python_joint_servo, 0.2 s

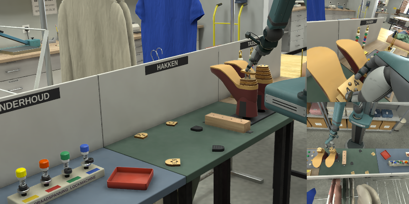R joints 13 27 121 -14 44, 620 -91 1052, 36 35 -87, 69 -72 0, 19, tips 15 23 124, 15 70 125, 6 43 74. Torso joints 738. Base. Camera -924 1005 1440, 89 -36 -28, -39 -92 -4
arm.servo_j([0.223, 0.476, 2.111, -0.252, 0.766])
arm.gripper.move(0.019)
arm.move_thumb(0.015, 0.023, 0.124)
arm.move_index(0.015, 0.070, 0.125)
arm.move_middle(0.006, 0.043, 0.074)
torso.move(0.738)
base.move(0.000, 0.000, 0.000)

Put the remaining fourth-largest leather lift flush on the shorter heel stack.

arm.servo_j([0.222, 0.525, 2.110, -0.301, 0.768])
arm.move_thumb(0.015, 0.022, 0.124)
arm.move_index(0.015, 0.071, 0.125)
arm.move_middle(0.006, 0.043, 0.073)
